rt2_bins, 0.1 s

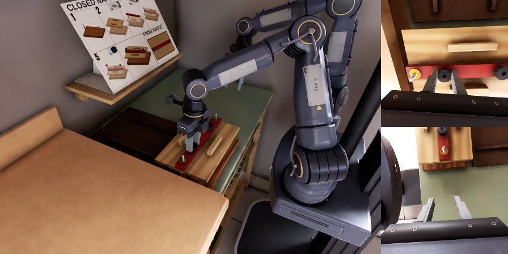R 412 -104 186, 1 34 -94, 100 -2 1, 44. L 428 232 126, 1 0 -100, -14 -99 0, 29. Base. Camera 161 797 680, 35 -71 -61, -89 -45 1

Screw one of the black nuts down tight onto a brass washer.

0 128 128 128 128 128 128 153 128 128 131 128 128 128 210 128 128 128
